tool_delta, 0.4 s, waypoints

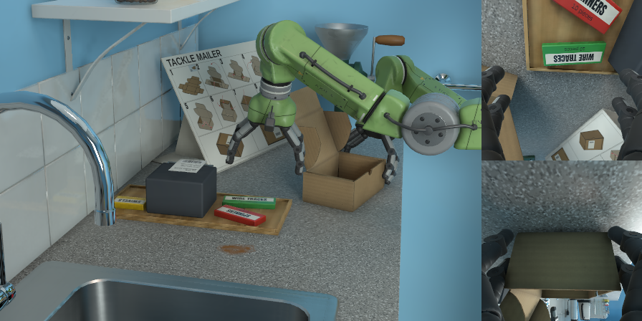R 286 500 1519, -33 83 -45, 83 3 -55, 102, tips 19 -60 147, 18 58 147, -18 64 145, -18 -64 145. L 56 422 1348, -8 97 25, -99 -11 11, 124, tips 18 70 146, 18 -70 146, -18 -70 146, -18 70 146. Base. Camera 532, 0 30 95, 100 -1 0

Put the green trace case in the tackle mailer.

R499500500500500500502t500500500i500502499m500491501r500508501 L480520511503500498499t500500500i500500500m500500500 B500500500
